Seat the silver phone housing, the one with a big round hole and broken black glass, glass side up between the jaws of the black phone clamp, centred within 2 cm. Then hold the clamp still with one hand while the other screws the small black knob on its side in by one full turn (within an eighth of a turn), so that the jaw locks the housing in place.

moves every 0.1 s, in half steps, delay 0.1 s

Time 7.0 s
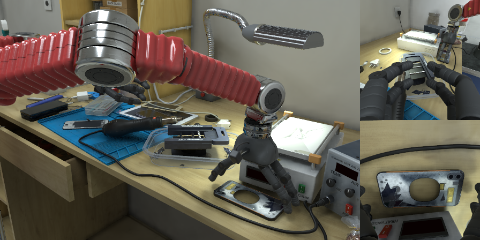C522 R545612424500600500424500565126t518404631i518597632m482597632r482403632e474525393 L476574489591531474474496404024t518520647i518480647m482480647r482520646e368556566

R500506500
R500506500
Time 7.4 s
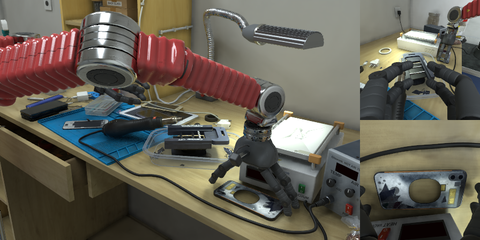C522 R545614424500600500424500565126t518404631i518597632m482597632r482403632e475526393 L476574489591531474474496404024t518520647i518480647m482480647r482520646e368556566

R497508499
R497506499
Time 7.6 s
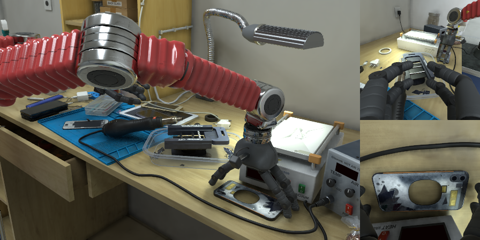C522 R545615424500600500424500565126t518404631i518597632m482597632r482403632e475527393 L476574489591531474474496404024t518520647i518480647m482480647r482520646e368556566

R499508498
R499508498
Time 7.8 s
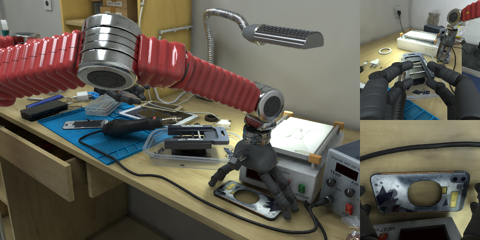C522 R545616424500600500424500565126t518404631i518597632m482597632r482403632e475527393 L476574489591531474474496404024t518520647i518480647m482480647r482520646e368556566

R499508498
R499498498
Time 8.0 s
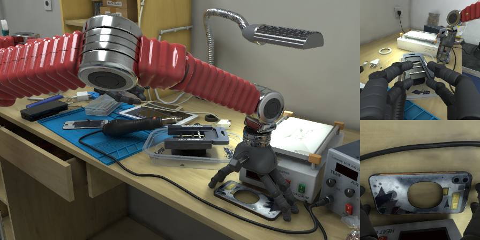C522 R545617424500600500424500565126t518404631i518597632m482597632r482403632e475527394 L476574489591531474474496404024t518520647i518480647m482480647r482520646e368556566

R499496498
Ri500499500m500499500r500501500
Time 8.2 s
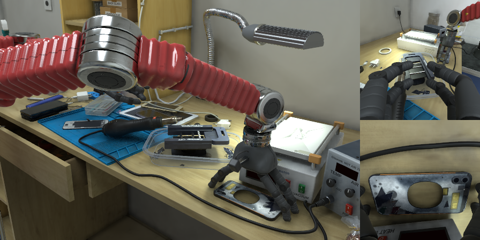C522 R545617424500600500424500565126t518404631i518597632m482597632r482403632e475528394 L476574489591531474474496404024t518520647i518480647m482480647r482520646e368556566

hold
hold
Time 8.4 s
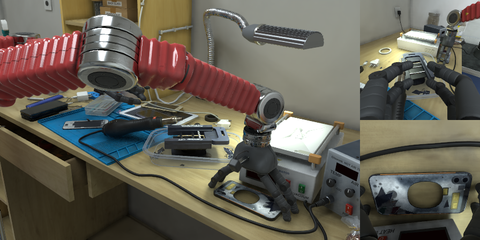C522 R545617424500600500424500565126t518404631i518596632m482596632r482403632e475527394 L476574489591531474474496404024t518520647i518480647m482480647r482520646e368556566

hold
R500496500t500502502i500499501m500499501r500502501
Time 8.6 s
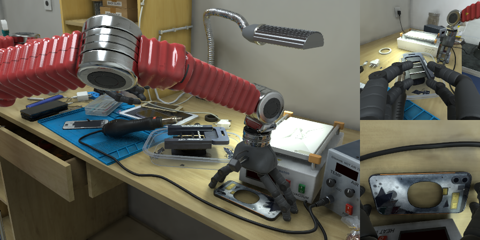C522 R545617424500600500424500565126t518404631i518595633m482595633r482404633e475527394 L476574489591531474474496404024t518520647i518480647m482480647r482520646e368556566

Rt500506504i500495503m500495503r500505503
R499494498t500509507i500492506m500492506r500508506
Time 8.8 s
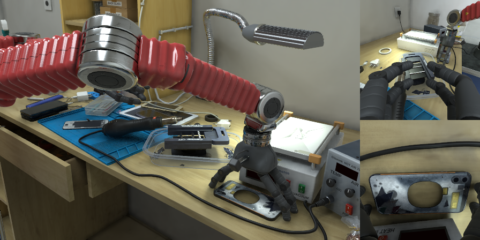C522 R545617424500600500424500565126t518405632i518595633m482595633r482405633e475527394 L476574489591531474474496404024t518520647i518480647m482480647r482520646e368556566

R499494498t500510508i500489508m500489508r500510508
R499496498t500501500i500499500m500499500r500502501
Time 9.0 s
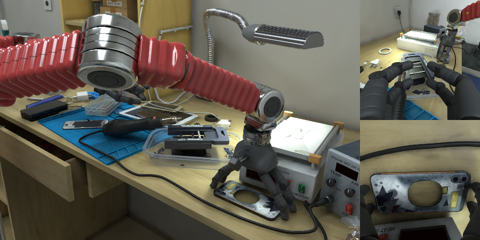C522 R545616424500600500424500565126t518410636i518591636m482591636r482409636e475527394 L476574489591531474474496404024t518520647i518480647m482480647r482520646e368556566

Rt500508504i500489505m500489505r500512505
Rt500513506i500482508m500482508r500519508
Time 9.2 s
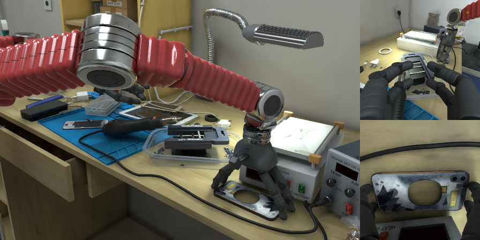C522 R545616424500600500424500565126t518412637i518589637m482589637r482411638e475527394 L476574489591531474474496404024t518520647i518480647m482480647r482520646e368556566

Rt500514507i500480509m500480509r500521509
Rt500512506
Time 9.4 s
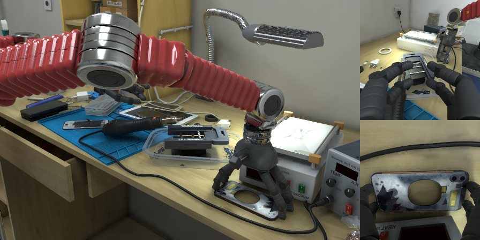C522 R545616424500600500424500565126t518415639i518585639m482585639r482415639e475527394 L476574489591531474474496404024t518520647i518480647m482480647r482520646e368556566

hold
hold
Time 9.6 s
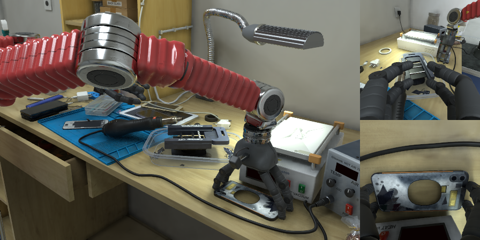C522 R545616424500600500424500565126t518415640i518585639m482585639r482416640e475527394 L476574489591531474474496404024t518520647i518480647m482480647r482520646e368556566

hold
R496490493
R491472489
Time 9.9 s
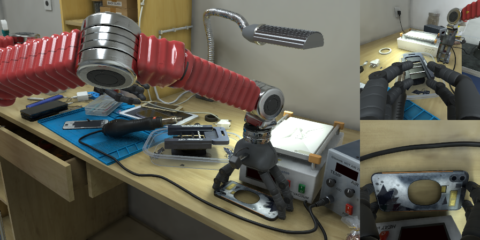C522 R545615424500600500424500565126t518415640i518585639m482585639r482416640e475527394 L476574489591531474474496404024t518520647i518480647m482480647r482520646e368556566

R486448485
R479432485502498499500
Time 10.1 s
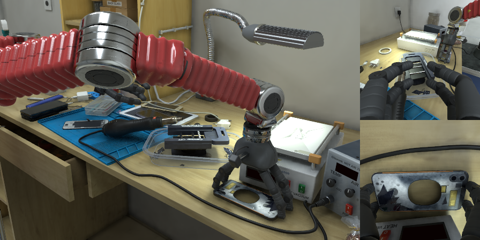C522 R545614423500600500424500565126t518416640i518585639m482585639r482416640e474526392 L476574489591531474474495404024t518520647i518480647m482480647r482520646e368556566

R465430500502494499500
R450436519502488499500
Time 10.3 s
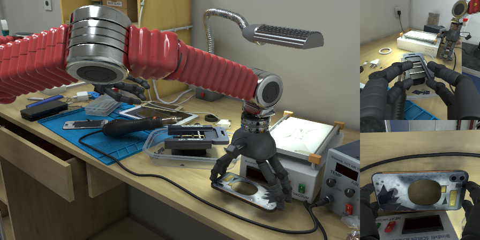C522 R542606422500600501424500565126t518416640i518585639m482585639r482416640e471523388 L476574489591531474474496404024t518520647i518480647m482480647r482520646e368556566

R434444538503484501500
R425456553503480501500
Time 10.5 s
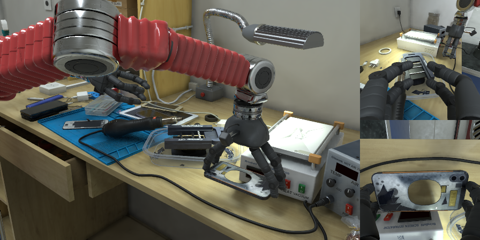C522 R537600424501600501421500561126t518416640i518585639m482585639r482416640e467518384 L476574489591531474474496404024t518520647i518480647m482480647r482520646e368556566

R426466562504476500500
R432470568504474500500
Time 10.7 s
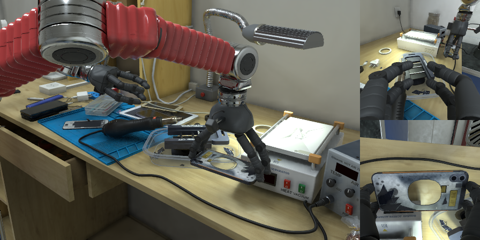C522 R529595430501600503417500555126t518416640i518585639m482585639r482416640e464514382 L476574489591531474474496404024t518520647i518480647m482480647r482520646e368556566

R441476579506472499500
R453484588506472499500
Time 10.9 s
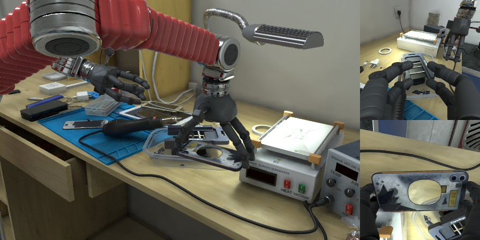C522 R522592437502600504412499547126t518416640i518585639m482585639r482416640e462511382 L476574489591531474474496404024t518520647i518480647m482480647r482520646e368556566

R463490596507468500500
R467494598509466499500
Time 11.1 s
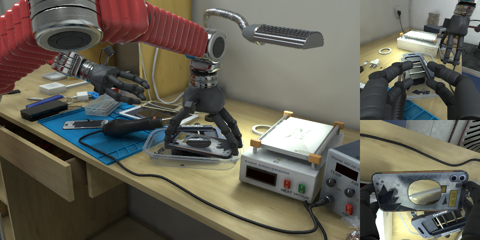C522 R518590444502600506408500540126t518416640i518585639m482585639r482416640e462509384 L476574489591531474474496404024t518520647i518480647m482480647r482520646e368556566

R469494599509466499500
R472494595508468498500
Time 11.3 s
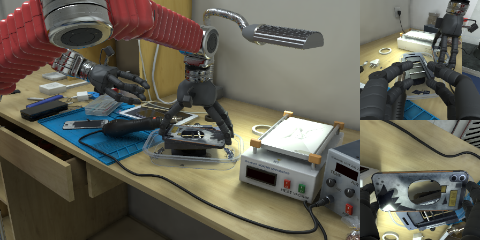C522 R514590455501600508404499528126t518416640i518585639m482585639r482416640e465509389 L476574489591531474474496404024t518520647i518480647m482480647r482520646e368556566

R475498586508472498500
R479504576508476498500
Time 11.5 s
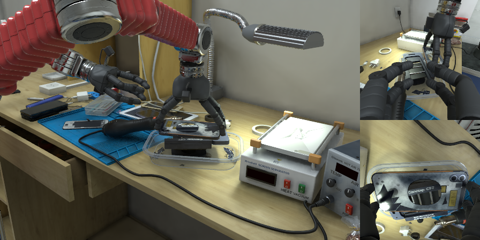C522 R510589468501599511401499513126t518416640i518585639m482585639r482416640e467508395 L476574489591531474474496404024t518520647i518480647m482480647r482520646e368556566

R487516555506482499500
R493526537504488500500
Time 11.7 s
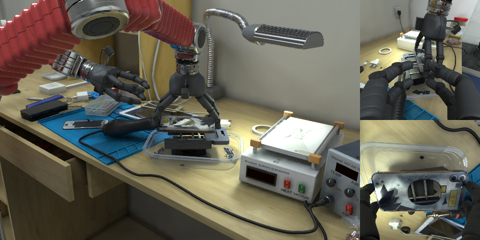C522 R508590477500599514400500504126t518416640i518585639m482585639r482416640e469507401 L476574489591531474474496404024t518520647i518480647m482480647r482520646e368556566

R498524523503492501500
R498520515503494501500t500510504i500482507m500482507
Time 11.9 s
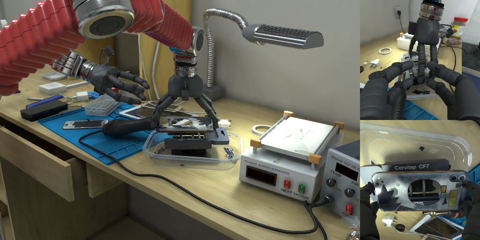C522 R507593482500599515400500498126t518416640i518585639m482585639r482416640e470508405 L476574489591531474474496404024t518520647i518480647m482480647r482520646e368556566

R499510510
hold
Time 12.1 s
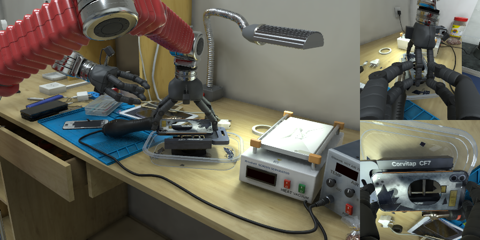C522 R507595483499599515400500496126t518416640i518585639m482585639r482416640e471509407 L476574489591531474474496404024t518520647i518480647m482480647r482520646e368556566

hold
hold
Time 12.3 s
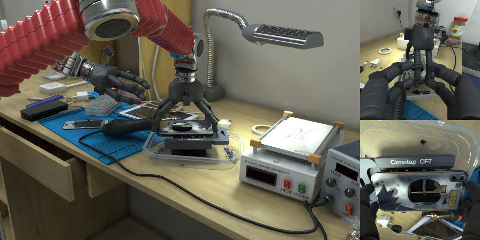C522 R507596484499599516400500496126t518416640i518585640m482585640r482416640e472509407 L476574489591531474474496404024t518520647i518480647m482480647r482520646e368556566

R498496497502502499500
R495498496502504499500
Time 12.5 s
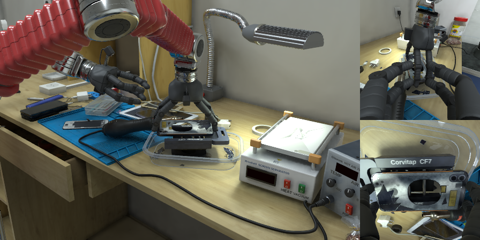C522 R507596484499599516400500496126t518415640i518585640m482585640r482415640e472509407 L476574489591531474474496404024t518520647i518480647m482480647r482520646e368556566

R493500497502504499500
R494502499
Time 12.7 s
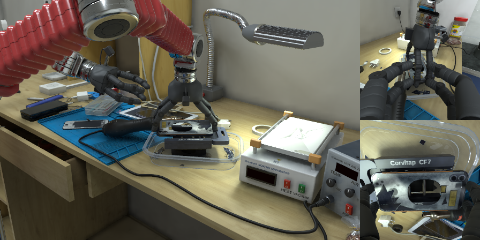C522 R507596484500599516400500497126t518415640i518585640m482585640r482415640e471509406 L476574489591531474474496404024t518520647i518480647m482480647r482520646e368556566

R496504498
R498506497
